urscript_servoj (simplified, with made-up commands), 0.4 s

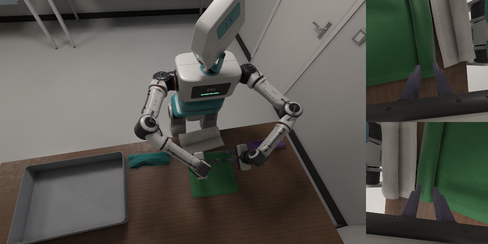R joints 102 22 -119 82 130 -77 -43, 417 -92 880, -40 15 -90, 91 0 -41, 30. L joints 92 27 -103 83 118 -85 -36, 413 96 880, -40 -15 -90, -91 -1 41, 30. Torso joints 346. Base. Camera 718 -305 1888, -49 15 -86, 19 98 6
right: servoj([1.7814, 0.3921, -2.0830, 1.4304, 2.2775, -1.3381, -0.7454])
right: rq_move(195)
left: servoj([1.6056, 0.4743, -1.8043, 1.4525, 2.0604, -1.4829, -0.6282])
left: rq_move(195)
set_torso([0.346])
set_base([0.000, 0.000, 0.0000])

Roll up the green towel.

right: servoj([1.9049, 0.4684, -2.1346, 1.7665, 2.0565, -1.0994, -0.5162])
right: rq_move(181)
left: servoj([1.6782, 0.5745, -1.8375, 1.7869, 1.8462, -1.3064, -0.4123])
left: rq_move(185)
set_base([0.000, 0.000, 0.0001])
